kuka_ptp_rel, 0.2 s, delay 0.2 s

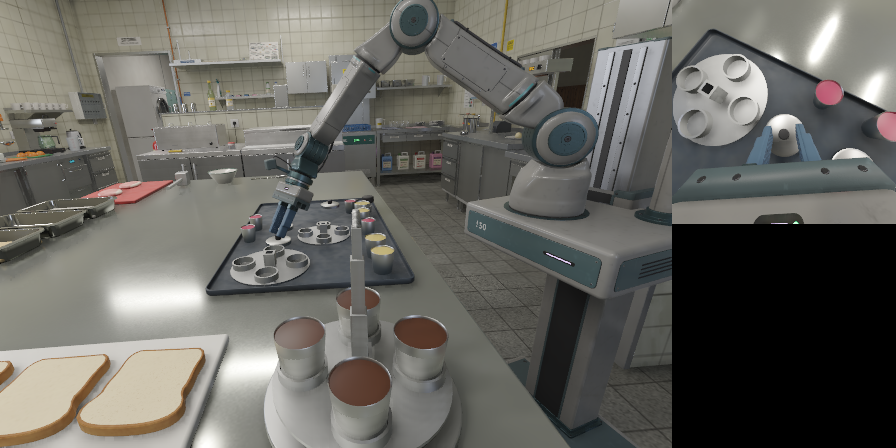R joints 35 47 3 95 55 28 -99, 632 -258 887, 50 17 -85, 31 -95 -1, 32. Torso joints 545. Camera 728 522 1170, -29 -90 -33, -95 32 -5

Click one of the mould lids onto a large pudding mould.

PTP_REL {A1 -0.05, A2 0.00, A3 0.02, A4 0.03, A5 0.01, A6 -0.06, A7 0.03}
